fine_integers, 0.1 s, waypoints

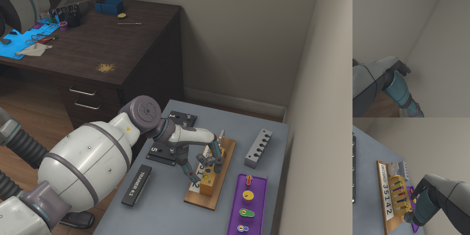R 779 -50 930, 34 -29 -89, 79 61 10, 29, tips 21 24 153, 22 92 155, 9 54 92. L 614 532 1297, 78 -27 -57, -23 -96 14, 119, tips 21 13 152, 30 -130 154, 6 -130 154. Camera 884 -542 1642, -24 67 -71, 96 28 -6
77885,-4955,92951,12153,23947,-1502,2876,2111,2388,15325,2193,9167,15481,859,5442,9246,61356,53162,129652,25868,-2075,13195,11900,2139,1350,15194,2995,-12956,15361,579,-13007,15449

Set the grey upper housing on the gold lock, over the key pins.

77934,-4824,93451,12135,23973,-1455,2887,2125,2347,15328,2129,9109,15461,856,5443,9222,61336,53159,129705,25889,-2055,13172,11900,2135,1348,15195,2995,-12955,15362,579,-13005,15449
